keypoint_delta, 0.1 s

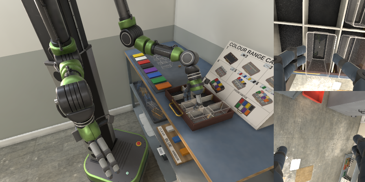R -140 469 262, 33 83 -45, 50 -56 -67, 126, tips 0 -75 146, 12 74 147, -12 74 147. L 236 573 618, -1 100 2, 31 2 -95, 48, tips 0 33 145, 12 -33 147, -12 -33 147. Base. Camera 643, -5 60 79, 100 9 0

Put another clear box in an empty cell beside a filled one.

R500500500i500500500m500500500 L500500500502501496499501504t500502500i500499500m500499500 B500500500
